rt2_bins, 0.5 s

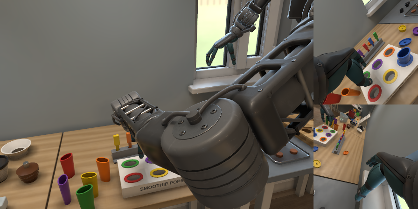R 355 -378 293, 0 0 -100, 91 42 0, 96, tips 15 -12 123, 21 106 124, 4 106 125, -13 107 122. L 488 178 127, 1 -1 -100, -40 91 -1, 29, tips 15 -16 124, 15 -77 125, 6 -43 74, -10 -40 66. Base. Camera 150 740 568, 41 -82 -40, -90 -43 -4

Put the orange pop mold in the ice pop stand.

0 128 128 128 128 128 128 0 128 128 128 128 128 128 128 128 128 128 128 128 208 164 126 130 128 78 179 128 128 128 128 128 128 128 128 128 128 128 128 128 128 128
